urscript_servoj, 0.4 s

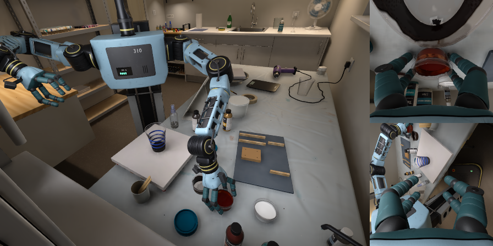R joints 64 120 -54 135 -31 70 -69, 297 -258 335, 12 69 -71, -12 -70 -70, 48, tips 18 -32 131, 19 32 131, -19 32 131, -19 -32 131. L joints 82 30 -115 64 68 -57 -2, 627 283 23, 33 27 -91, -63 78 0, 69, tips 18 42 131, 19 -43 131, -19 -41 131, -19 42 131. Torso joints 677. Base. Camera 961 136 602, -82 8 -57, 14 99 -6
servoj([1.1144, 2.0923, -0.9352, 2.3554, -0.5375, 1.2274, -1.1969]) # right
rq_move(146) # right
set_thumb([0.018, -0.032, 0.131]) # right
set_index([0.019, 0.032, 0.131]) # right
set_middle([-0.019, 0.032, 0.131]) # right
set_ring([-0.019, -0.032, 0.131]) # right
servoj([1.4322, 0.5212, -2.0100, 1.1205, 1.1790, -0.9914, -0.0271]) # left
rq_move(98) # left
set_thumb([0.018, 0.042, 0.131]) # left
set_index([0.019, -0.043, 0.131]) # left
set_middle([-0.019, -0.041, 0.131]) # left
set_ring([-0.019, 0.042, 0.131]) # left
set_torso([0.677])
set_base([0.000, 0.000, 0.0000])

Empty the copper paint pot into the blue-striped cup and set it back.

set_ring([-0.019, -0.033, 0.131]) # right
rq_move(129) # left
set_thumb([0.019, 0.034, 0.131]) # left
set_index([0.019, -0.036, 0.131]) # left
set_middle([-0.019, -0.033, 0.131]) # left
set_ring([-0.019, 0.035, 0.131]) # left
